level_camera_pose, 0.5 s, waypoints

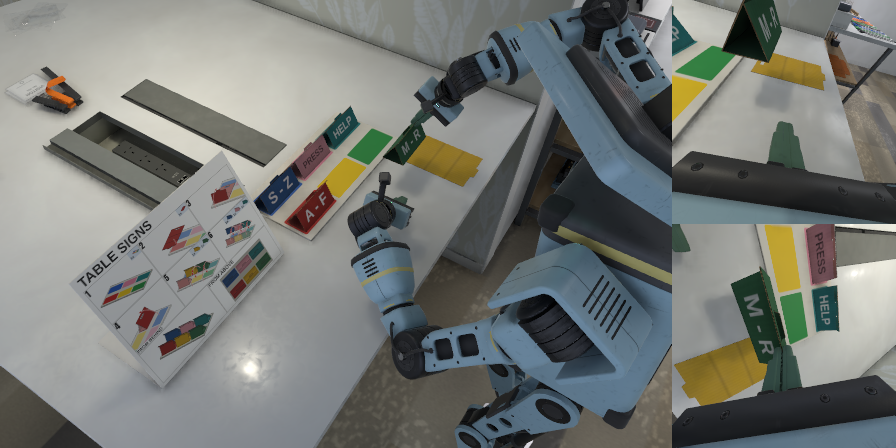R 211 978 1162, -43 86 28, -73 -51 46, 1. L 170 1092 986, 46 50 73, 85 0 -53, 0. Base. Camera 1141, 0 77 64, 100 0 0
R553744541457586528427449546001 L542773497546550573585500447000 B500500500

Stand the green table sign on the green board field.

R553744540457586528427449546000 L542773496546550573585500447000 B498477483
